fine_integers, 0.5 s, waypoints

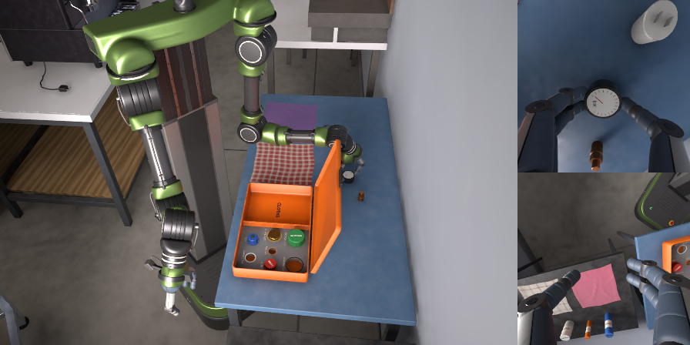R 562 -420 281, 0 0 -100, -57 82 0, 66, tips 0 -42 145, 12 41 147, -12 40 146. L 365 451 29, 0 0 -100, 34 94 0, 45, tips 0 32 145, 12 -30 146, -12 -31 147. Base. Camera 1193 -591 1334, -58 41 -70, 61 79 -5
56194,-41979,28126,-9373,29930,8,6596,0,-4244,14548,1151,4102,14658,-1152,4023,14611,36546,45087,2860,5470,30913,8,4499,0,3152,14475,1152,-3047,14633,-1151,-3068,14652,0,0,0

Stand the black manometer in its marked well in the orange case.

56200,-41975,28133,-9372,29926,17,6595,0,-4220,14547,1152,4148,14663,-1151,4059,14613,36142,44594,5211,5880,30878,-195,2974,0,1480,14039,1151,-1841,14335,-1151,-1762,14352,-3,5,-4
